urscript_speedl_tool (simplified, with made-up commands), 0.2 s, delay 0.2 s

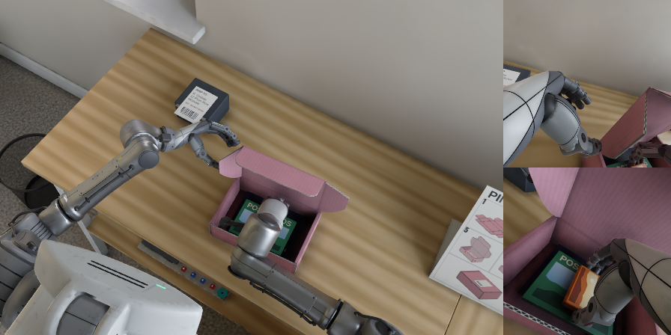R 68 1280 564, -6 100 4, 45 -1 89, 69, tips 11 7 134, 25 92 135, 6 92 134, -12 93 132. L -33 1188 724, 78 50 -38, -44 0 -90, 64, tips 12 -11 134, 25 -91 136, 7 -91 135, -11 -92 131. Base. Camera 1323, 2 87 50, 100 -3 0

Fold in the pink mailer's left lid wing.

right: speedl(in_tool([0.000, 0.002, 0.001, 0.00, 0.00, 0.00]), a=5)
right: rq_move(121)
right: set_thumb([0.000, 0.000, 0.000])
right: set_index([0.000, 0.000, 0.000])
right: set_middle([0.000, 0.000, 0.000])
right: set_ring([0.000, 0.000, 0.000])
left: speedl(in_tool([0.077, 0.056, 0.094, 0.00, 0.00, 0.00]), a=5)
left: rq_move(97)
left: set_thumb([0.000, 0.000, 0.000])
left: set_index([0.000, 0.000, 0.000])
left: set_middle([0.000, 0.000, 0.000])
left: set_ring([0.000, 0.000, 0.000])
set_base([0.000, 0.000, 0.00])
